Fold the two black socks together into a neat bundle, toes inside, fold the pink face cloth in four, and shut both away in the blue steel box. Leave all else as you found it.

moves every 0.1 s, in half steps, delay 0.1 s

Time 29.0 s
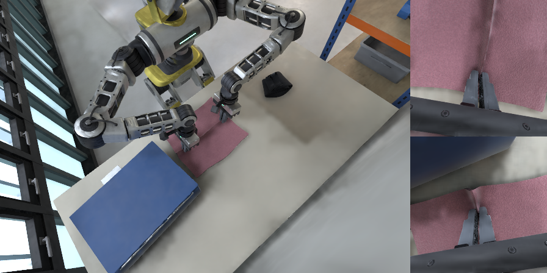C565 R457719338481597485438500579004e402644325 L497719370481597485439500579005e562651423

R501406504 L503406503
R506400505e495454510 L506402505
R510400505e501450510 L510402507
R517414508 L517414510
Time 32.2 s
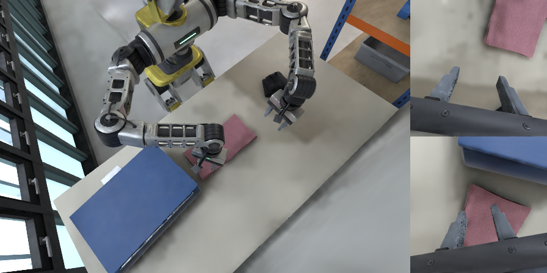C565 R480708316482598490405485527040e420641324 L546697354479598502438485577072e562645424

R480498525509440489505 L574460547500500487510
R480498523510440491500 L572460546499500488500
R480500523512438492500e456504505 L572460546499500488500
R480500525513438494500e458500506 L574462547500500485503
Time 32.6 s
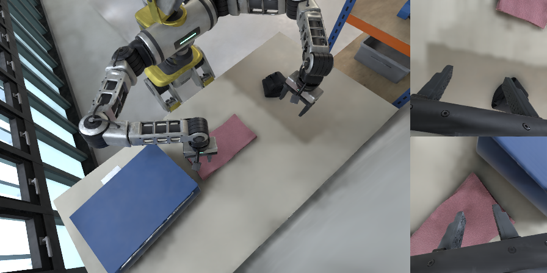C565 R475708321494599491402492481045e408642325 L562688365489599501437492577083e568640435

R481498522513442494500 L572462546500500485500
R485500519512450497500 L559468537499500490500
R487500514508462498500 L543476527500500492500
R493500506504480499500 L523488514
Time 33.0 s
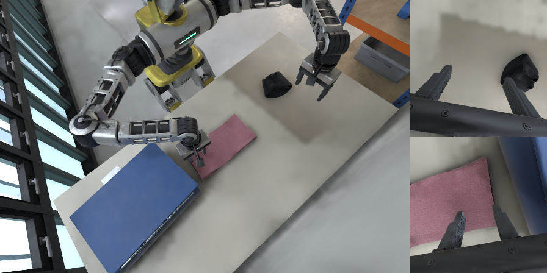C565 R471707326500600499418499443045e400643326 L577680374498600500436499577086e571636444

L506496507
hold
hold
L499500498
hold
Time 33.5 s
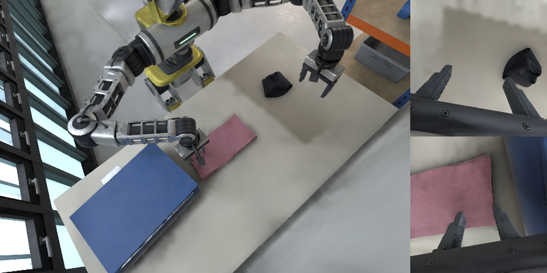C565 R471707326501600500421500439045e399644326 L578679375499600500436499577086e572635446

R501518498
R508550493
R510566493
R507558496500498500500
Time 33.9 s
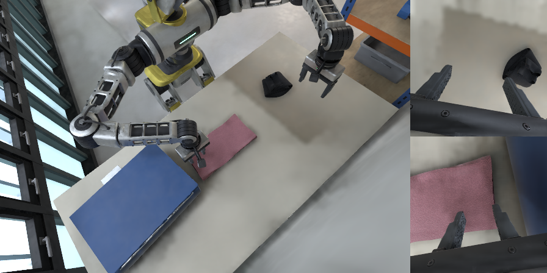C565 R472712326500600500421500439045e400645326 L578679375499600500436499577086e572635446

R501538498
R500520500
R502510501500500500490
R506510505500500500490
